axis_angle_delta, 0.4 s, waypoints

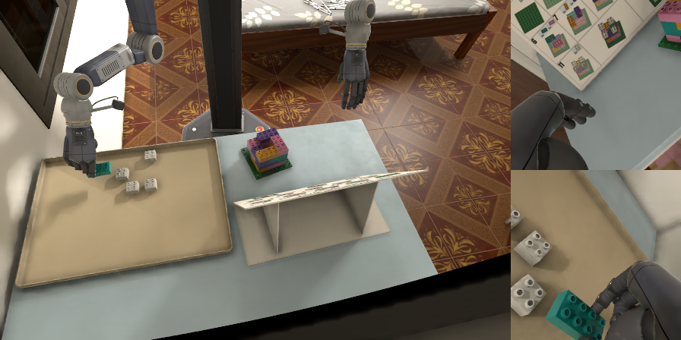R 554 -350 64, 5 -21 -98, 98 22 0, 13, tips 15 27 124, 15 67 125, 7 43 67, -10 40 59, -21 41 54. L 303 410 132, 0 0 -100, -100 0 0, 96, tips 15 12 123, 21 -106 124, 4 -106 125, -12 -107 122, -28 -104 102. Base. Camera 1063 81 836, -55 4 -84, 2 100 4

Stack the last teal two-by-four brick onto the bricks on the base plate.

right position: -1.3 8.3 1.9; rotation: 0.00 0.02 1.00 17.3; gripper: 0.0; thumb: 0.4 3.3 -1.3; index: 0.6 -3.2 -1.3; middle: 0.0 0.0 -0.3; ring: 0.0 0.1 -0.2; little: 0.0 0.1 -0.2
left position: 0.0 0.0 0.0; thumb: 0.0 0.0 0.0; index: 0.0 0.0 0.0; middle: 0.0 0.0 0.0; ring: 0.0 0.0 0.0
base: 0.0 0.0 0.0
